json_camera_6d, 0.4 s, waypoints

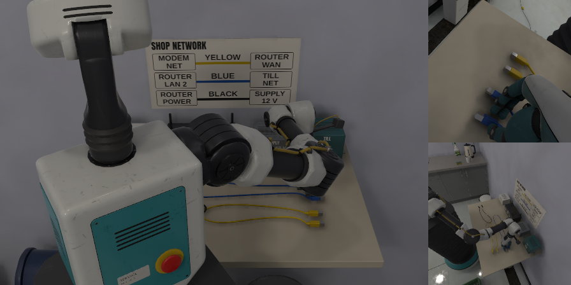R 279 127 1474, 18 64 75, -6 77 -64, 13, tips 15 32 124, 23 60 126, 6 60 125, -10 40 66, -22 39 59. Base. Camera 994, -2 -81 -59
{"arm": {"position": [0.279, 0.127, 1.474], "rotation": [0.982, -0.071, -0.172, -0.057, 0.767, -0.640], "gripper": 0.013, "thumb": [0.015, 0.032, 0.124], "index": [0.023, 0.060, 0.126], "middle": [0.006, 0.060, 0.125], "ring": [-0.010, 0.040, 0.066], "little": [-0.022, 0.039, 0.059]}, "base": [0.000, 0.000, 0.000]}

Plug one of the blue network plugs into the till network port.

{"arm": {"position": [0.280, 0.127, 1.482], "rotation": [0.981, -0.064, -0.182, -0.069, 0.763, -0.642], "gripper": 0.012, "thumb": [0.015, 0.033, 0.124], "index": [0.023, 0.060, 0.125], "middle": [0.006, 0.060, 0.125], "ring": [-0.010, 0.040, 0.066], "little": [-0.021, 0.039, 0.059]}, "base": [0.000, 0.000, 0.001]}
